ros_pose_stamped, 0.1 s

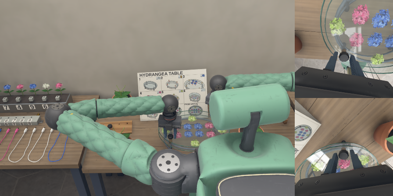R 656 -39 138, 0 0 -100, -52 -85 0, 37. L 510 219 137, 0 0 -100, -19 -98 0, 37. Camera -555 257 1168, 80 5 -59, 1 -100 -7
right_pose: {position: {x: 0.6563, y: -0.0386, z: 0.1378}, orientation: {x: 0.962, y: -0.272, z: -0.001, w: 0.001}}
right_gripper: {position: 0.0369}
left_pose: {position: {x: 0.5101, y: 0.2186, z: 0.1367}, orientation: {x: 0.995, y: -0.098, z: 0.001, w: 0.001}}
left_gripper: {position: 0.0367}

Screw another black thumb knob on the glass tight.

right_pose: {position: {x: 0.6570, y: -0.0388, z: 0.1374}, orientation: {x: 1.000, y: -0.031, z: -0.001, w: 0.002}}
left_pose: {position: {x: 0.5107, y: 0.2177, z: 0.1373}, orientation: {x: 0.990, y: 0.141, z: 0.000, w: 0.002}}
